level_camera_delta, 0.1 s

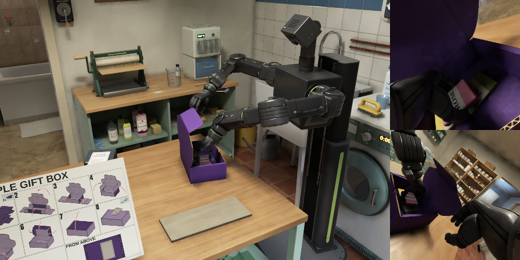R 3 593 1530, -27 91 -30, -62 -41 -67, 24, tips 13 21 104, 17 58 105, 3 58 106, -11 58 102, -23 59 92. L 14 725 1300, 1 100 0, 98 -1 21, 47, tips 12 -8 105, 17 -67 105, 3 -67 105, -11 -68 102, -24 -62 92. Base. Camera 765, -1 41 91, 100 3 0

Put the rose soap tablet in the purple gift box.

R500500500500500500499t500500500i500500500m500500500r500500500l500500500 L501509499500500500485t500477496i500513498m500509498r500502500l501501500 B500500500
